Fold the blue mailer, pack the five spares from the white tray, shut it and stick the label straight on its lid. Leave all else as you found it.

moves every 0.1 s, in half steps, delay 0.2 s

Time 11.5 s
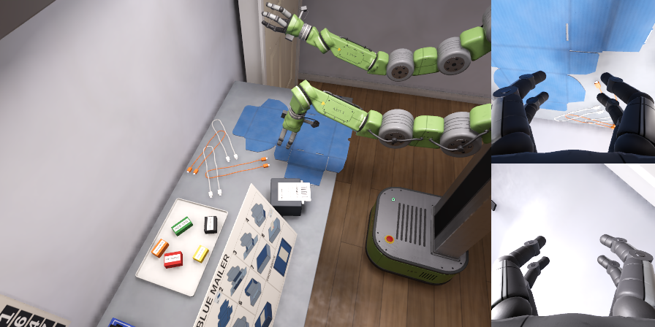C552 R506655545409465523503550587080t518452647i518548647m482548647r482452647e636694509 L522732460480596520466512407080t518548647i518452647m482452647r482548647e605689420

R491564388639476469500
R502586403636472470500
R514604421632468471500
R527620442627464471500
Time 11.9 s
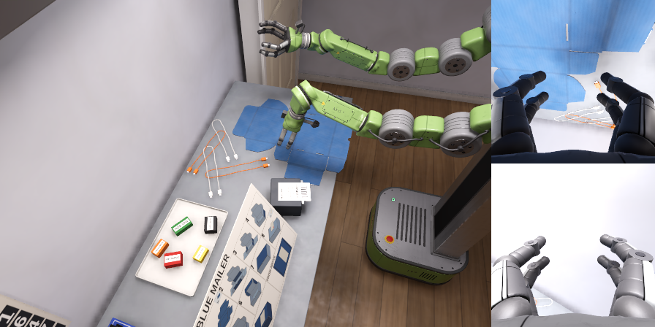C552 R503669520403487481490451587080t518452647i518548647m482548647r482452647e636695509 L522732460480596520466512407080t518548647i518452647m482452647r482548647e605689420

R541624465621460470500
R552626485613456469500
R561620504603454467500
R569612521594452468500
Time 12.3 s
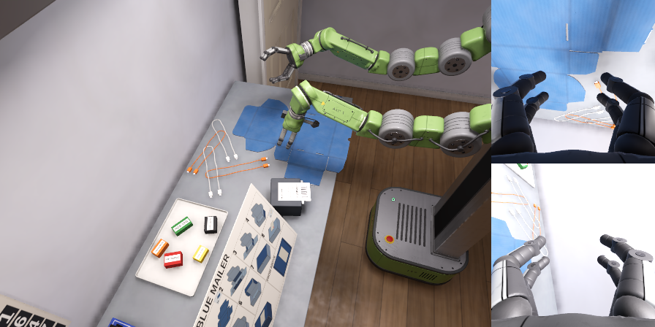C552 R510697511413533464460409512080t518452647i518548647m482548647r482452647e637695510 L522732460480596520466512407080t518548647i518452647m482452647r482548647e605689420

R575600534586452467500
R578586541576454465500
R578568548567458465500
R576554551558460466500
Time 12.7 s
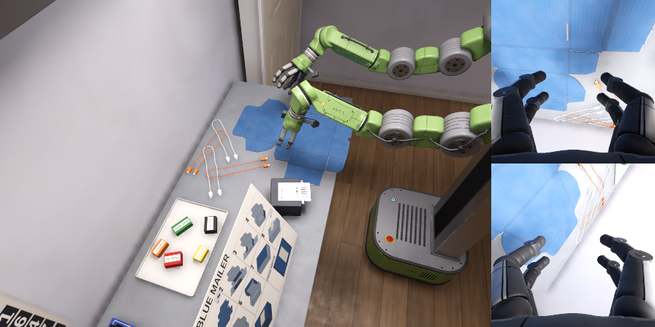C552 R526719517436572472450434444080t518452647i518548647m482548647r482452647e637694511 L522732460480596520466512407080t518548647i518452647m482452647r482548647e605689420

R570540549548464468500
R561528545540470471500
R553520540532476475500
R543514531524480480500
